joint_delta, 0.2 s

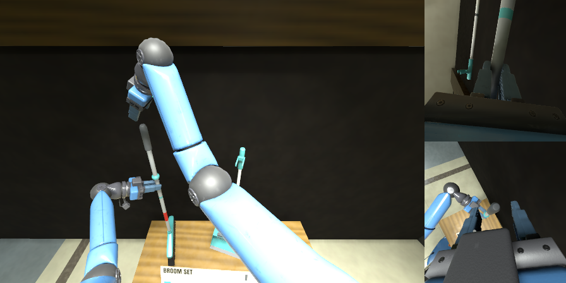R joints -37 81 65 9 -106 -33, 626 243 998, 41 50 -76, 90 -32 28, 54. L joints 26 29 74 71 -93 -78, 650 263 602, 44 -84 -32, 89 46 0, 17. Torso joints 832. Base. Head 0 34. Camera 119 1 1221, 82 0 -57, 0 -100 0

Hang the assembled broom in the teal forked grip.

R501500502500499498500 L448427644466597608483 B500500500 E501500
